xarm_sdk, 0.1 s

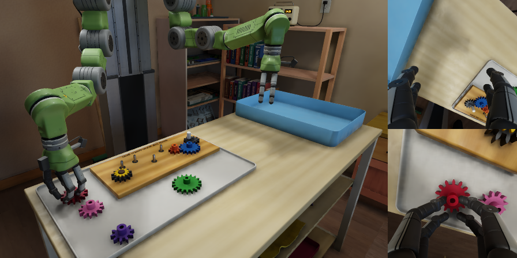R 435 -481 814, 0 0 -100, 91 41 0, 19, tips 18 -17 147, 18 18 147, -18 16 146, -18 -15 146. L 565 239 996, 0 0 -100, 55 -84 0, 126, tips 18 74 147, 18 -74 147, -18 -74 147, -18 74 147. Camera 1119 -601 1279, -69 59 -41, 65 76 1
right.set_servo_cartesian([434.9, -481.5, 813.8, 180.0, -0.2, 114.1])
right.set_gripper_position(131)
right.move_thumb(18.3, -17.0, 147.0)
right.move_index(18.4, 18.4, 147.1)
right.move_middle(-18.4, 15.8, 146.4)
right.move_ring(-18.4, -15.1, 146.4)
left.set_servo_cartesian([565.2, 238.6, 995.6, -180.0, -0.1, 33.1])
left.set_gripper_position(850)
left.move_thumb(18.4, 74.0, 146.6)
left.move_index(18.4, -74.1, 146.5)
left.move_middle(-18.4, -74.1, 146.5)
left.move_ring(-18.4, 74.1, 146.5)

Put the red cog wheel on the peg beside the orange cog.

right.set_servo_cartesian([434.9, -481.4, 813.5, 180.0, -0.2, 114.1])
right.set_gripper_position(16)
right.move_thumb(18.3, -9.0, 143.0)
right.move_index(18.4, 4.4, 141.1)
right.move_middle(-18.4, 4.8, 141.4)
right.move_ring(-18.4, -3.1, 141.4)
left.set_servo_cartesian([565.4, 238.5, 995.5, -180.0, -0.1, 33.1])
